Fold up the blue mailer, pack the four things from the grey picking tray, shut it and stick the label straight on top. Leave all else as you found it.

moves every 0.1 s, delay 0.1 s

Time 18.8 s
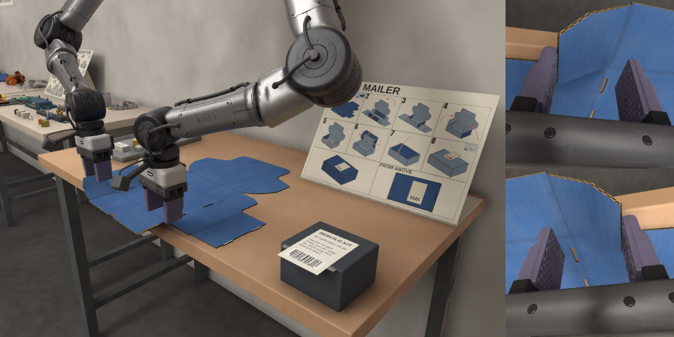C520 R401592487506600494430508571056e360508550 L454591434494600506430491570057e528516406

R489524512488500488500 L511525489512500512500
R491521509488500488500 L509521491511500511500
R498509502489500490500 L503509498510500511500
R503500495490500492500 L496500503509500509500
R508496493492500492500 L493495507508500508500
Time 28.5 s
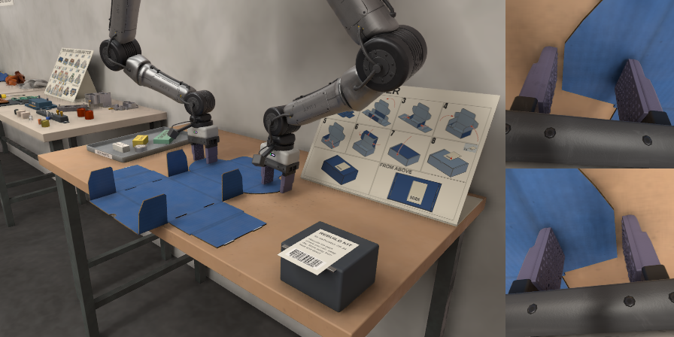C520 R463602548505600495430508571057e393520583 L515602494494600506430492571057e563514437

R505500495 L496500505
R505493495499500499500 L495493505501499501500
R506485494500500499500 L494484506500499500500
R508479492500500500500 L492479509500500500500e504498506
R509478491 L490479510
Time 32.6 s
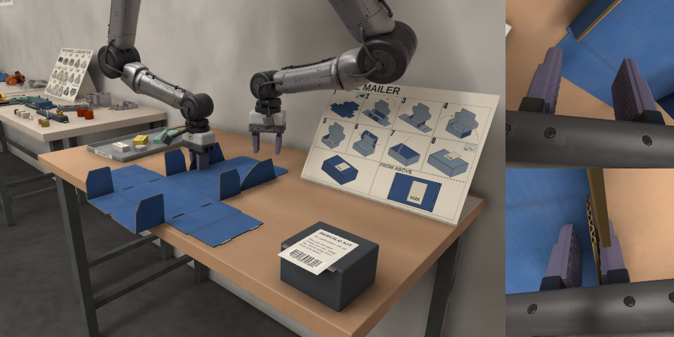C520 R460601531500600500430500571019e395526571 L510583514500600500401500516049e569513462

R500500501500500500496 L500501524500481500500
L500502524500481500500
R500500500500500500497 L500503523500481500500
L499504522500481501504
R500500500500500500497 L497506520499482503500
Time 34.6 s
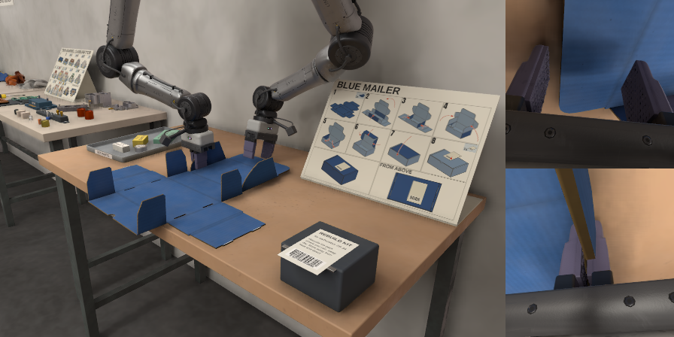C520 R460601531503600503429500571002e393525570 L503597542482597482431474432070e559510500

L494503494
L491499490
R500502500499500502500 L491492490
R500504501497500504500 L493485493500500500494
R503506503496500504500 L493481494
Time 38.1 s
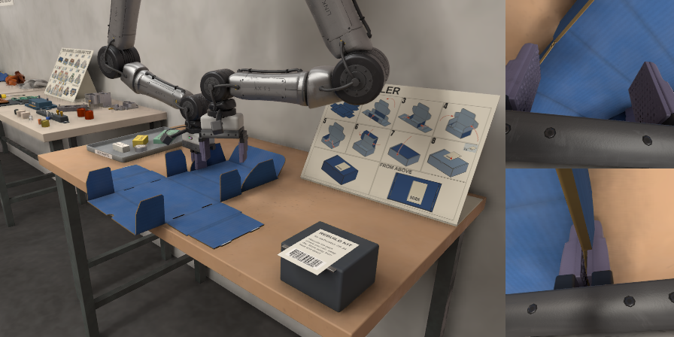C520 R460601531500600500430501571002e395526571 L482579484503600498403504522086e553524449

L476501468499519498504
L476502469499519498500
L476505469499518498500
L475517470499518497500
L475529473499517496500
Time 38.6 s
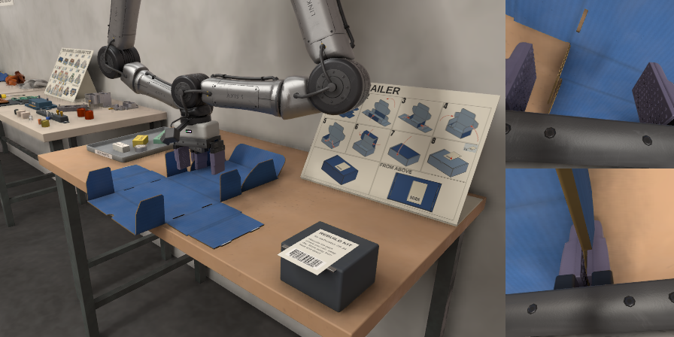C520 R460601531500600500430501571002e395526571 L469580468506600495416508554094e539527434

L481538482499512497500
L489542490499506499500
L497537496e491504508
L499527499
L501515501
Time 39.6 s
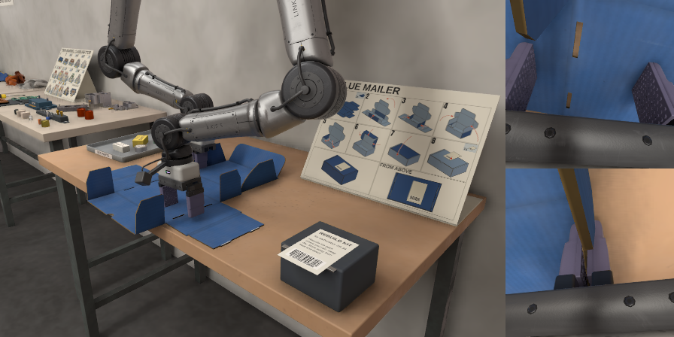C520 R460601531500600500430500571002e395526571 L459601457506600494430509571093e528529431

R493476493490500510500
R490479491487500514500
R489483488484500516500e505501502
R488485485484501515500
R482485479485501514500
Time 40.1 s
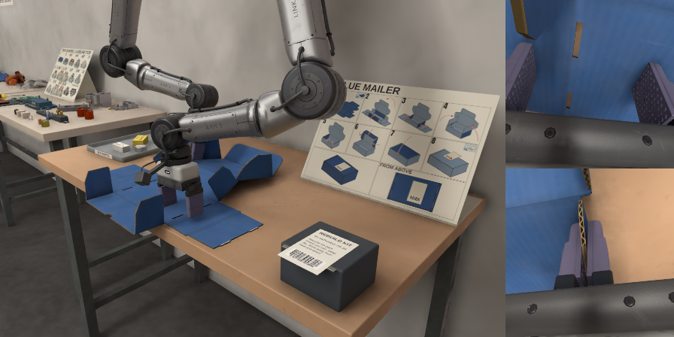C520 R457593529483597485430499571002e396525574 L459601457506600494430508571093e528529430

R476486474487501512500
R472491470491501508500
R473497470495501504500
R481502479
R492504489
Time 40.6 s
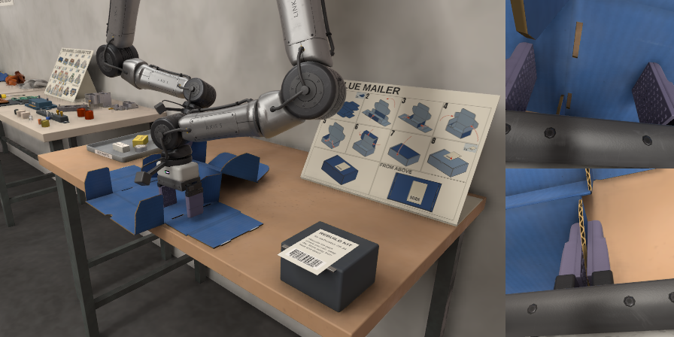C520 R446587518467589469430499571002e393525572 L459601457506600494429509570093e528529431

L504509501
hold
R499503496500500497490 L504508501497501497500
R500501497504500493500 L503507501493502499500
R501499498508501490500 L502506500490502502500
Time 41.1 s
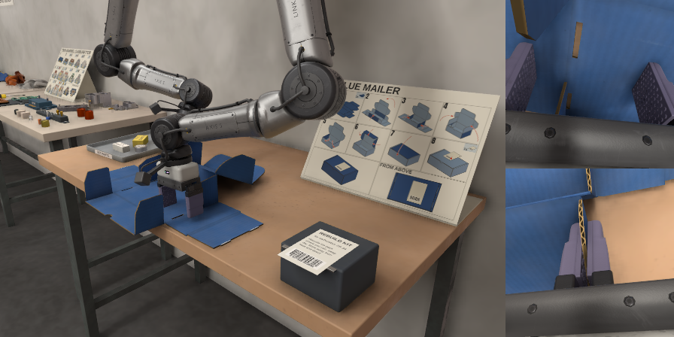C520 R444587516467589469430499571002e392524571 L459601457505600494429508570093e528529430

R501498498511501488500 L502505500488502504500
R501498498511501487500 L502505500488502505500
R501497498511501487500 L502505500489502505500
R501497498511501487500 L502506500490501506500
R502497498511501487500 L502507500492501507500
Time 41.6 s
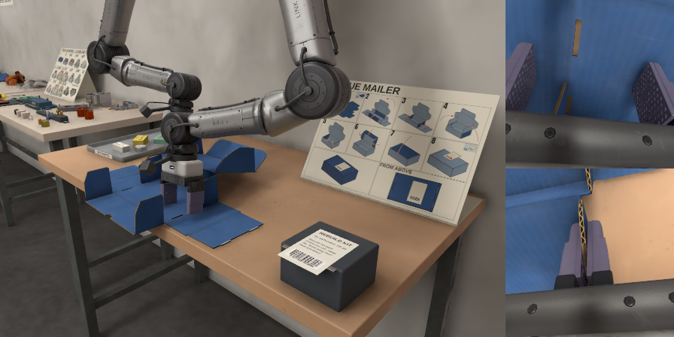C520 R445584517485598486429499571002e387523570 L458600457495598480431511571093e530529432

R502496498510501487500 L503508500495501506500
R502496498511501487500 L503509500496500503500
R502496499510501488514
R502498499506501492500 L503508500497499500500
R502500499
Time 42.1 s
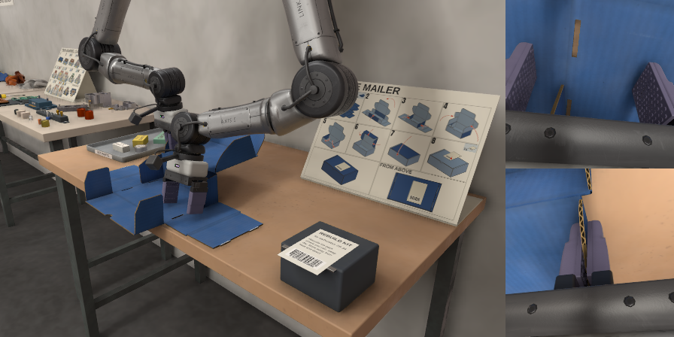C520 R445581517506600507429499571002e382521567 L458599457485596476431508572093e533528432

hold
hold
hold
R499497501501500500514
R496479497
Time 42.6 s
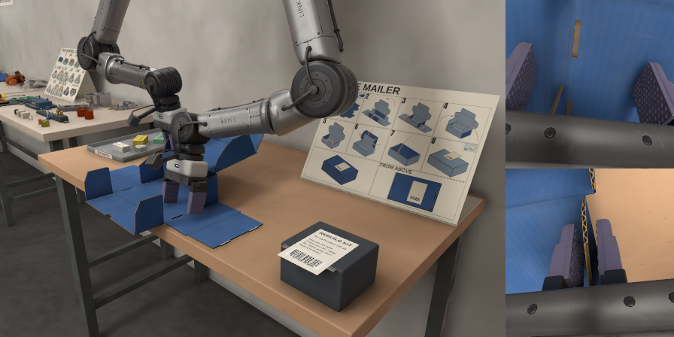C520 R445581516509599508430500571020e381521567 L458599457485596476431508572094e533528432

R491463491501500498500
R480471479503500497500
R470490468504500496500
R466502460504500496500
R467506458504500496490
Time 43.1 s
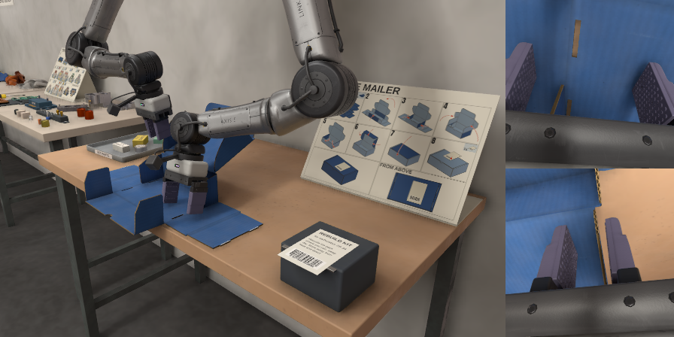C520 R435571506513598513430500571030e375518561 L458599457485596476431508572094e533528432

R471507455505500495500
R474507453505500494482
R476507453505500494500
R476508453506500495487
R476508452506500495500
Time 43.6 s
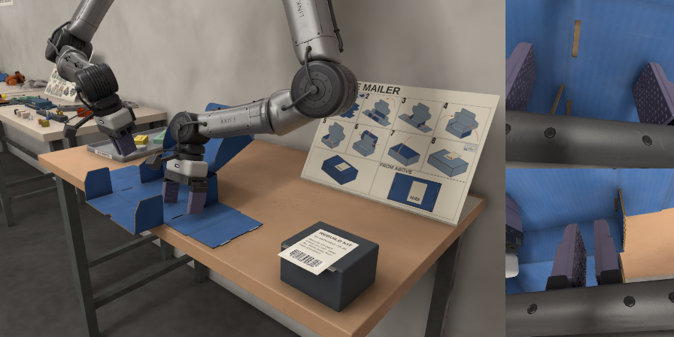C520 R421574481522595522430500571008e369517543 L458599457485596476431508572094e533528432

R476509453505500494495
R477517457505500494500
R479527463505501495500
R484539473505501496500
R487548482504500496500
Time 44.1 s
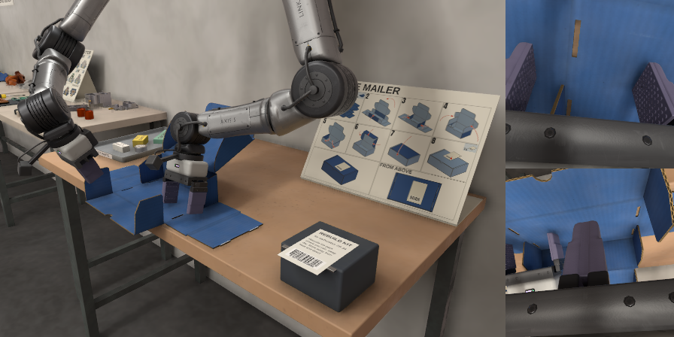C520 R410582460531590530430500571000e373516521 L458599457485596476431508572094e533528432

R492553490503500497500
R497553497502500498500
R505538507
R512517513
R511494514
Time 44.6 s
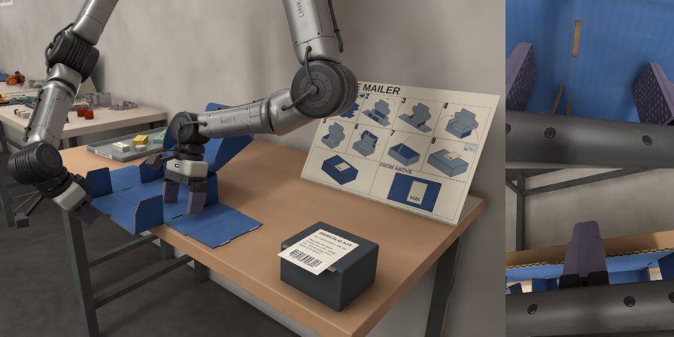C520 R408606455537586535430501572000e388519505 L458599457485596476431508572094e533528432

R509477511
R513470513
R517471516
R521475519
R522480521
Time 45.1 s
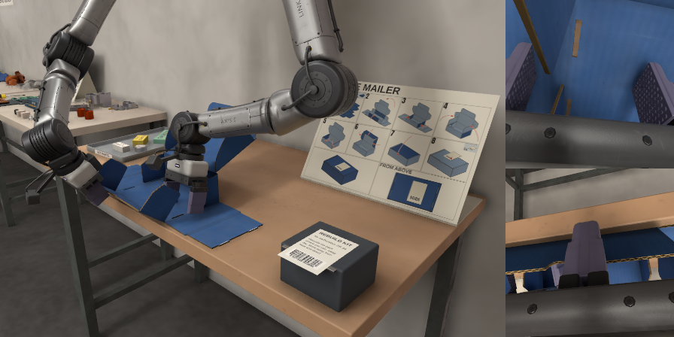C520 R413594461536587534430500572000e380519516 L459599457485596476432507573094e533528432

R523487522
R521493521
R514497515
R507499508
hold
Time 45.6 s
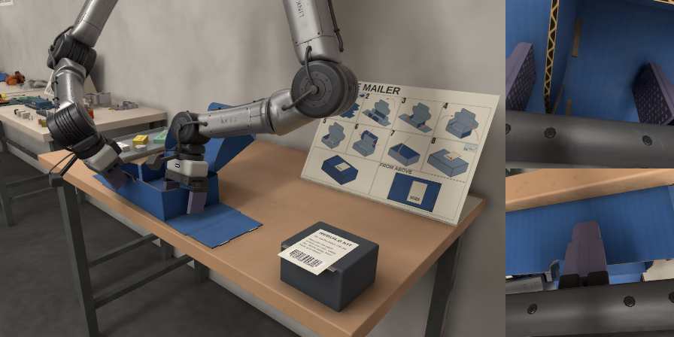C520 R421589468536587534430500572000e378521525 L459599457485596476432507573094e533528432

hold
hold
L503509501502497499500
L504510504508497498500
L505511507510498496500
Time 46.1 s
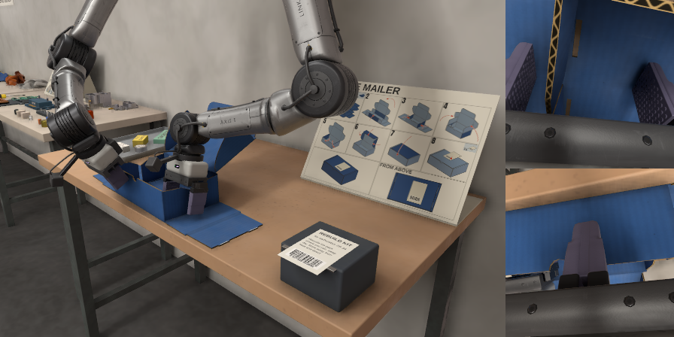C520 R421589469536587535430500572000e378521525 L459600458486597479431506573093e533528431

L506511507510498494500
L507511507511498493500
R497500503500500501500 L506512507511499492500
R479499508496500504500 L504512504507499495500
R461497515492500508512
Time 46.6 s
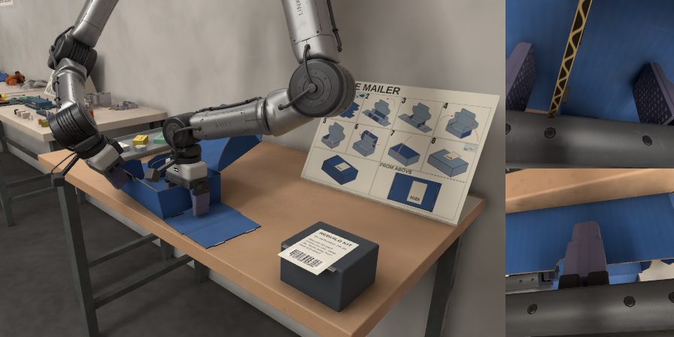C520 R421589469535587534430500572000e378521525 L462601461500600498431501572094e531527429

R454498525491500510500 L500512501
R460500532491500510523 L500512501503500500500
R466502539491500510500
R470502542491500509521
R478503545491500507500
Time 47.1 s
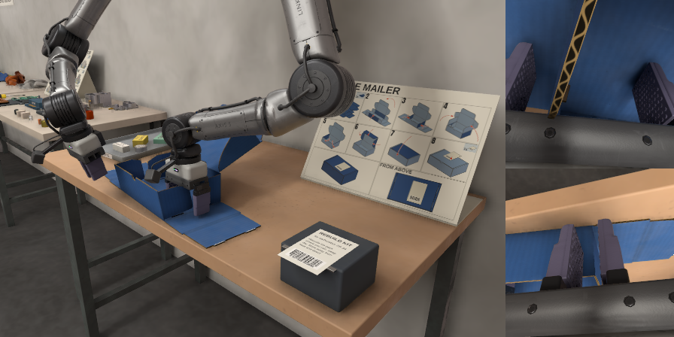C520 R401589484519596519430500572023e366514544 L462601461500600498430501571094e531527429

R487504547491500506508
R496506549492500505500
R502506549492501504506
R505506549492501503500
R505507548492500503503
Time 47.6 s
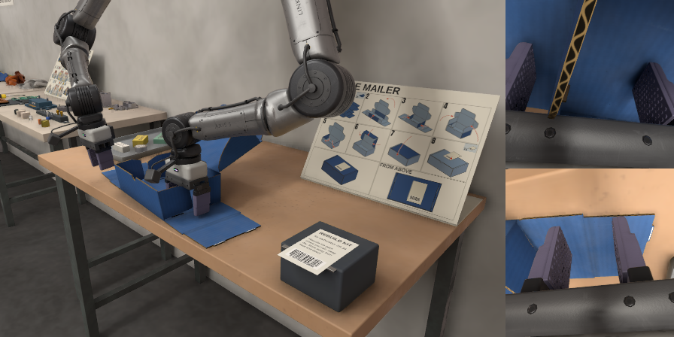C520 R397591509510599503431505572041e363506571 L462601461500600498430501571094e531527429

R504516540493500503500
R504523530495500503500
R502518517
hold
hold
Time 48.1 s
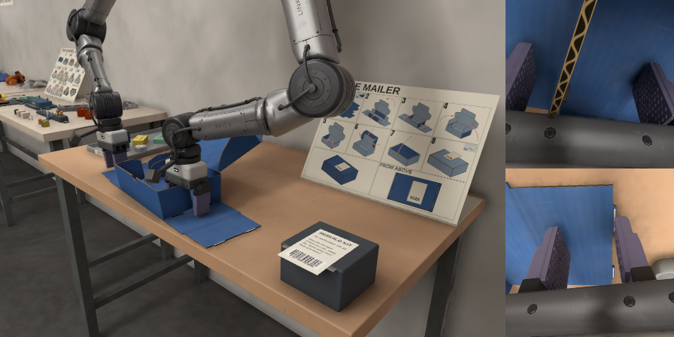C520 R400599525506600494430509571044e367502585 L462601461500600498430501571094e531527429

R499499500500500500500
R501500502500501500500
R507501512500505500500
R513503520500507500500
R511505516500505500500
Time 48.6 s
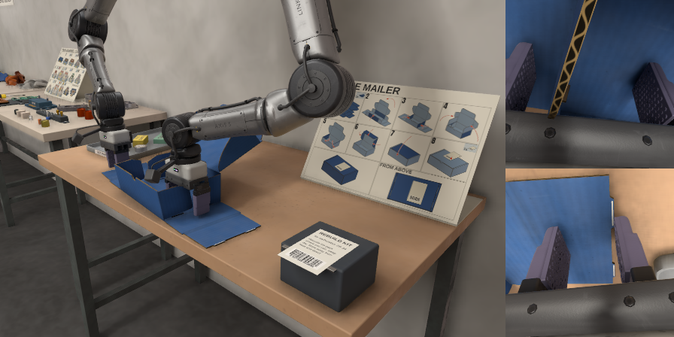C520 R401599526506600493432509573044e368502586 L461601461500600498430502571094e531527429

R506507504
R505505494500501500500
R507502491
R506500492
R504499494
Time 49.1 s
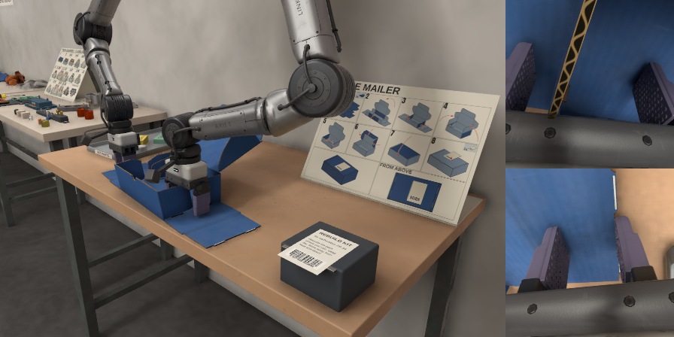C520 R405602529505600494436508576045e371504587 L461601461500600498430501571094e531527429

R504494494499500500500
R504487493500500500500
R506481492
R506480492
R506487495
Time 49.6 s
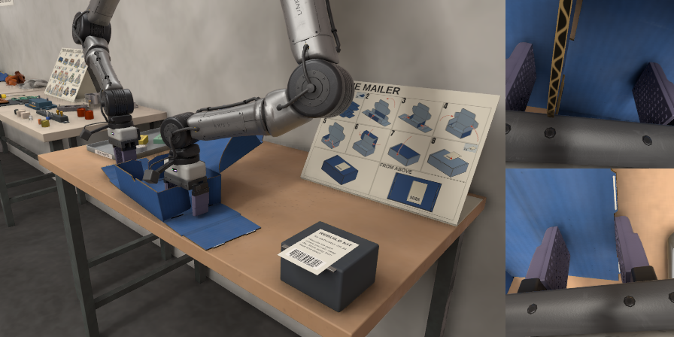C520 R406596527504600495436506577045e370504587 L461601461500600498430501571094e531527429

R504495496
hold
R503500498
R504499497
R507493493
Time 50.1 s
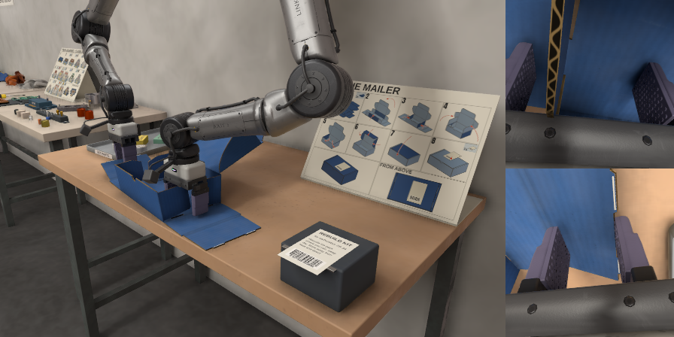C520 R407594526504600495436506577045e370503587 L461601461500600498430501571094e530527429

R511486488
R513485485
R512488487498499498484
R499497502495499496500
R483506518493500495476
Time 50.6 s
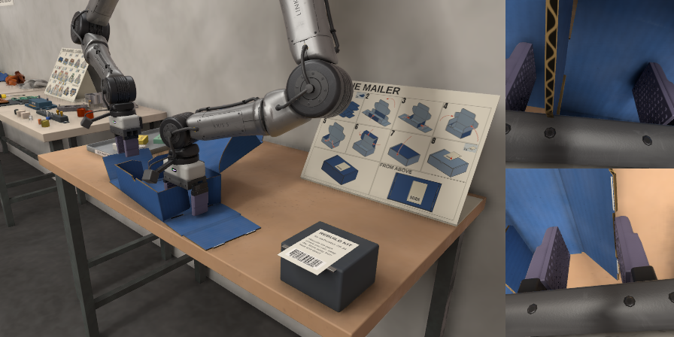C520 R410587522504600495436507576045e370504586 L461601462500600498430501571094e530527429

R468511528495500496500
R461515527498500498483
R467526519
R479534511499500499500
R497522500494500495500
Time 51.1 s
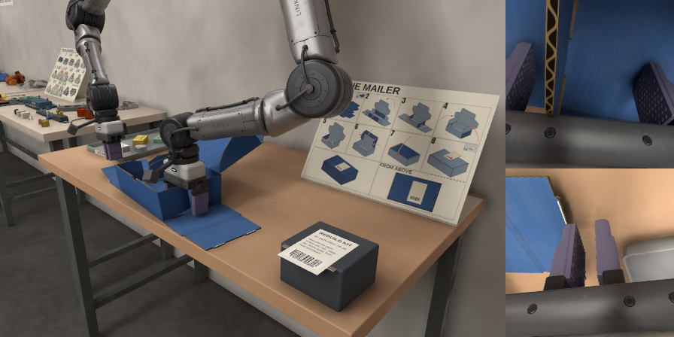C520 R395597534509599489436514576014e365494592 L461601461500600498430502571094e530528429

R509502492488500491507
R515488490486500488500
R518483491486500488515
R527481486487500489500
R533483481489500491507
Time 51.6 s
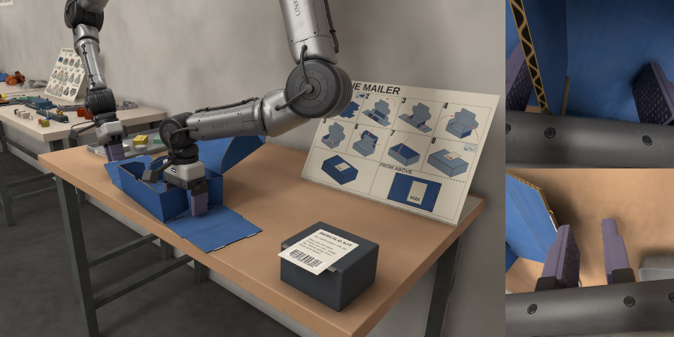C520 R398597531524593471441537571024e364492593 L460601461500600498430502571094e530528429

R529492480495499496500
R522501483501499501511
R516494486508500506500
R513481488513500510516
R513475487515499512500
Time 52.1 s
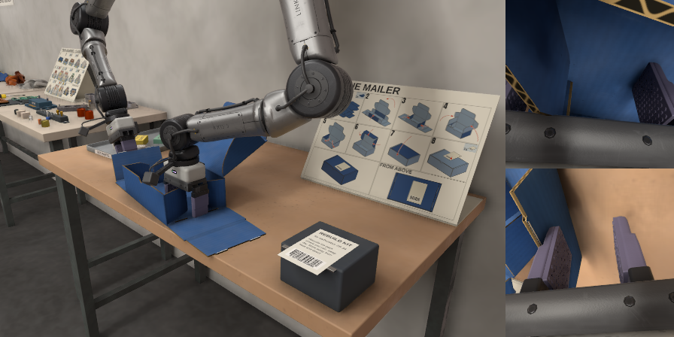C520 R411590522526592469441540570047e368497592 L461602461500600500430501572093e530528429

R514475485516499513519
R518477480516500513500
R522480475515500512507e519537467
R526490470512500509500
R529500467509500507491
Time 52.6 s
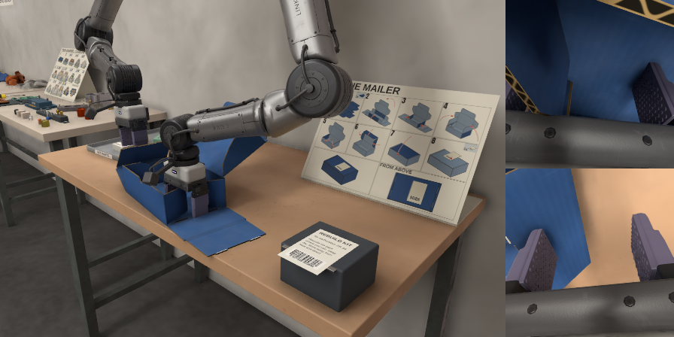C520 R418579513506600492436510576072e373509582 L461602461500600500430500572093e530527429

R526512471508499507500
R520521479508499507479
R511527489511500508500
R504529497512500510463
R497537506511500509500
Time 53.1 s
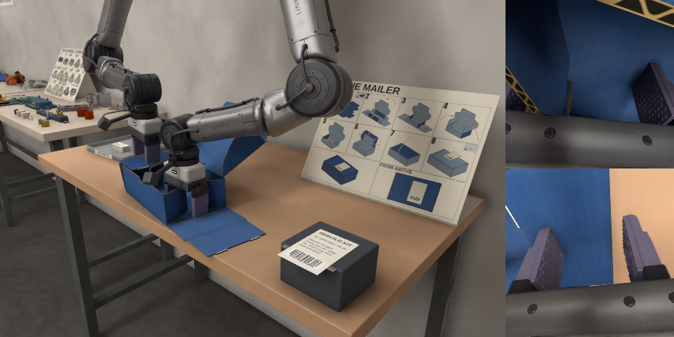C520 R430583499493599508436490576051e386524563 L461602461500600500430500572093e530527429

R500500502500500500506 L501500500500500500500
hold
hold
hold
hold
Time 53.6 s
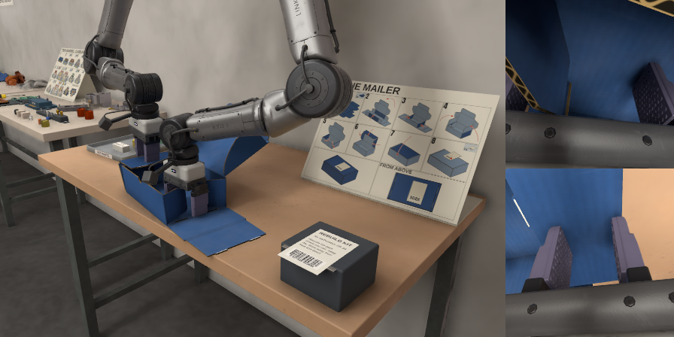C520 R430582499494600507436491576045e386525562 L460601461500600499430501572094e530528429

hold
R500501500
hold
R501501502497501498500 L502506501
R503501504493503494506 L503510501
R504501505490504492500 L503511501
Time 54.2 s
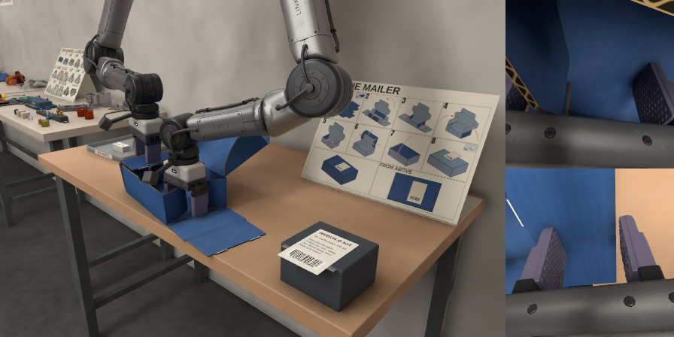C520 R430583499495600506436492577052e386524562 L461601461500600499430501572094e530527429

R504503504489503492510
R503504502489501492500
R502505500490500492500
R503503497493500494500
R506502493
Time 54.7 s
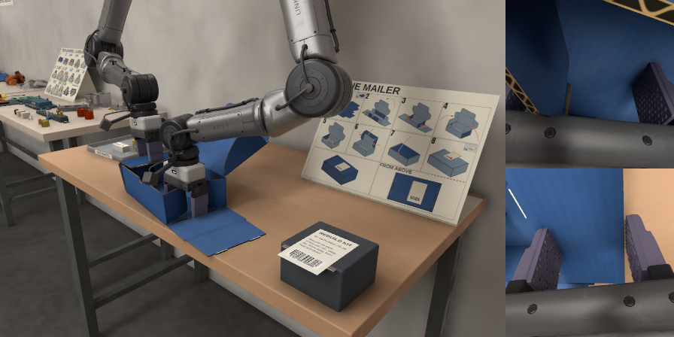C520 R432584500510599487440516578062e383520572 L460602461500600499430500572093e530527429

R508501490
R508500489
R507500490501500501500
R508500490
R506500494
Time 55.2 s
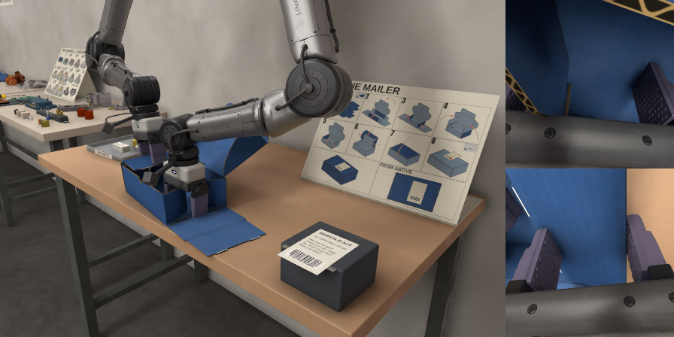C520 R435584495511598485440519578062e385522569 L460602461500600499430500572093e530527429

hold
R500501501
hold
R500501501501500500496
R500502501505500503500
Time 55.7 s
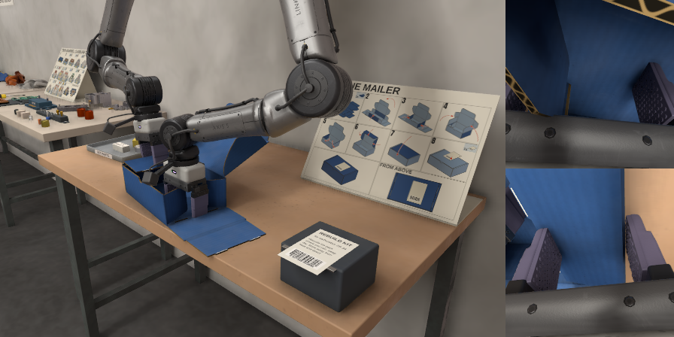C520 R437584494511598485440518578062e386523567 L460602461500600499430500572093e530527429

R499504502510500508493
R499506502513500510500
R499508503514500511490
R498512504514500510500
R497515506514500510486
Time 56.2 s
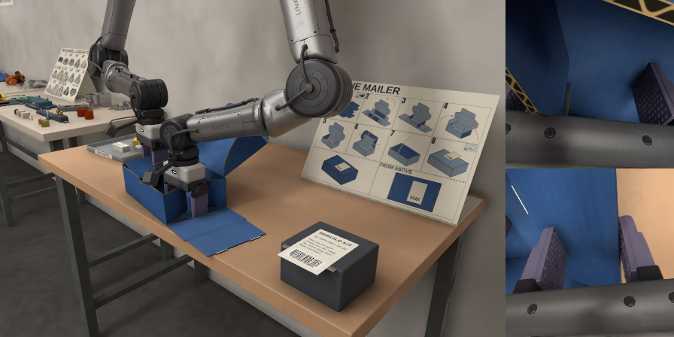C520 R436587494498600502439497580049e390527559 L460602461500600499430500572093e530527429

R495518508510500508500
R495520507505500504500
R497517505502500501500
hold
hold
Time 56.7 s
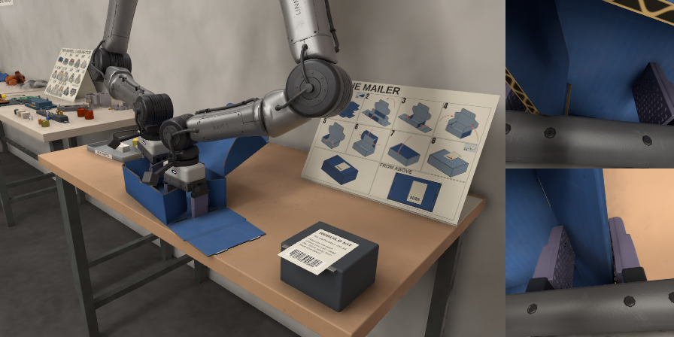C520 R434594497487598517441478578035e394529554 L460602461500600499430500572093e530527429

hold
hold
R498506505498500498490
R496508507494500496490
R497508507493500494474
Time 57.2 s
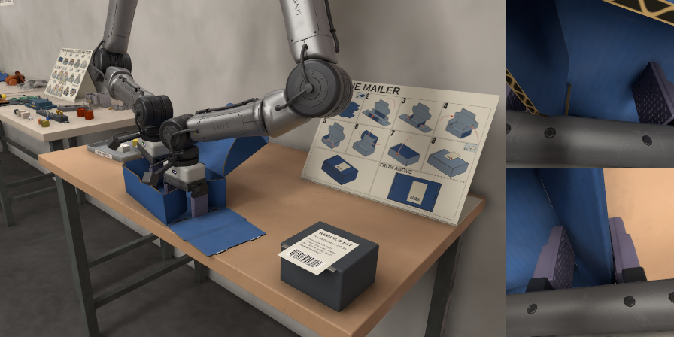C520 R434594497487598517441479578035e393529555 L460602461500600499430500572093e530527429

R498506505494500495500
R499504503496500497500
R501503501
hold
hold
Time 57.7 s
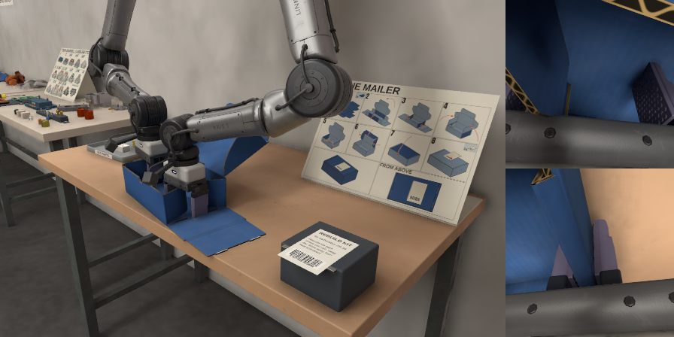C520 R433597498497600505439494579011e390526561 L460602461500600499430500572093e530527429

hold
R500505502503500502496
R500508502504500503509
R499510503506500505500
R499513503507500506500
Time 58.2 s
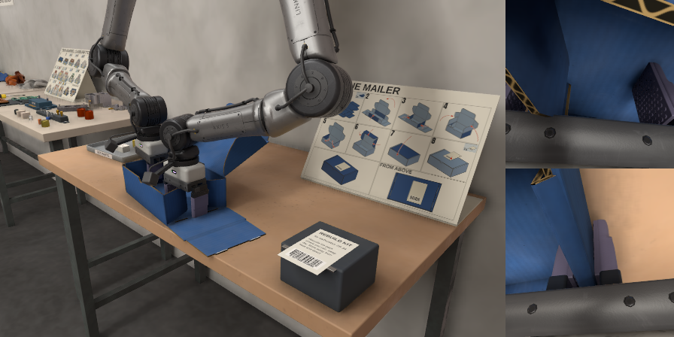C520 R433597499496600505440493579011e390527560 L460602461500600499430500572093e530527429

R499515503509500507500
R499517503509500506509
R499518503506500504509
R500517503505500503509
R500516502
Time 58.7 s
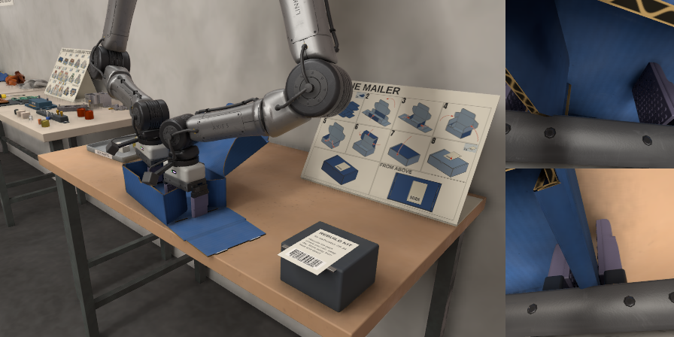C520 R432599499492599511440487579016e392528558 L460602461500600499430500572093e530527429

R500514502504500502509
hold
hold
R500513502503500502490 L505486499501506500500
R500512502502500501510 L507465498501511500487
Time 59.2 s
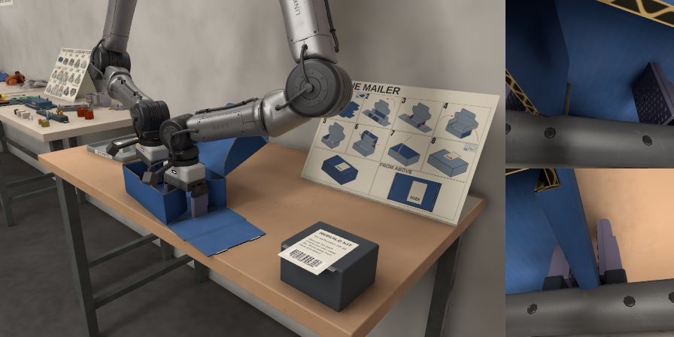C520 R432599499491599511440486579016e392528558 L460602461500600499430500572093e530527429

R501511501501500501503 L508457494501509500500
R501511502501500500500 L508464491500504500472
R500510502 L513473485501502500500
L518480477502501501463
R500511502 L526488466503500502500
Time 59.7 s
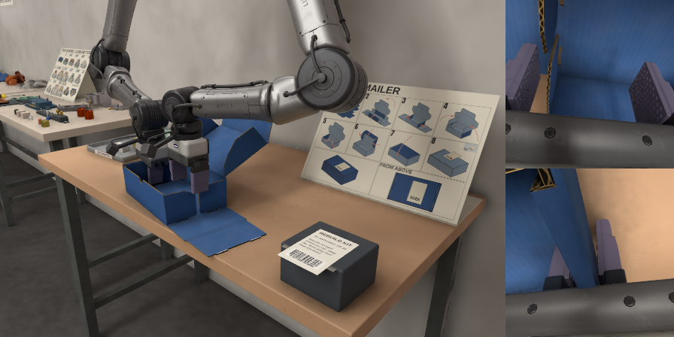C520 R433599498494599508440490579015e392528558 L463586459500600500439500579087e535522419

L531496459503499503471e535466474
R500511502 L535502456504500503500e536462475
L534508456504500502500
L532518458502500501500
L529527462
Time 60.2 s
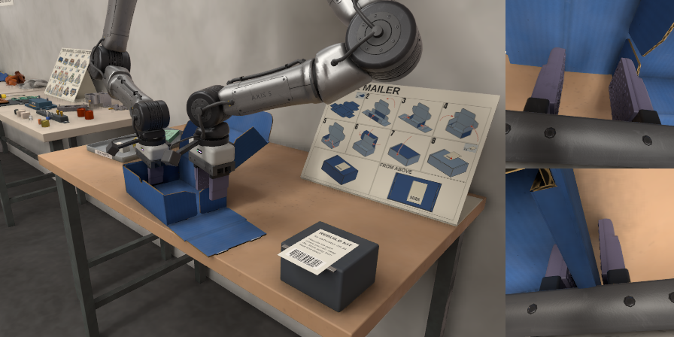C520 R432599499492599511440486579019e392528558 L478582440496600506440492580044e551505406

L525536469
L519539476
L511526487
L505510495
hold
